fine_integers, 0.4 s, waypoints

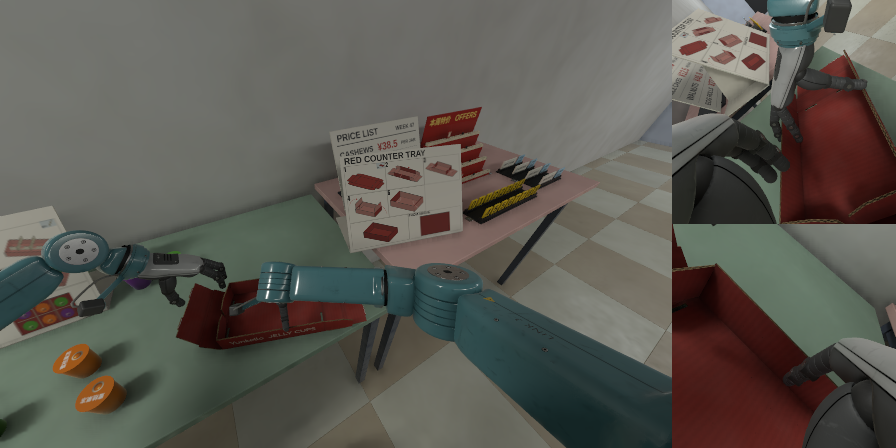R 486 102 845, -7 -1 -100, 99 14 -7, 96, tips 10 -33 111, 21 104 125, 4 138 115. L 474 275 935, 3 -5 -100, -46 89 -6, 73, tips 15 -3 124, 21 -91 126, 4 -91 125. Base. Camera 147 -8 1387, 77 -7 -64, -9 -100 0
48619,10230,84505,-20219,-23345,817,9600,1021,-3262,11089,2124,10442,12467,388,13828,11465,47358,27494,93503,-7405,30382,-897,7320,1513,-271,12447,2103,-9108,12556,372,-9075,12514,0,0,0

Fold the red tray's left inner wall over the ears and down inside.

48601,9791,83006,-20434,-23686,315,9600,591,-2869,11333,2137,10635,12445,488,13328,11765,46527,35494,93284,-3012,31180,-1363,3762,1516,-2050,12450,2102,-7127,12555,372,-7048,12519,-1,2,0
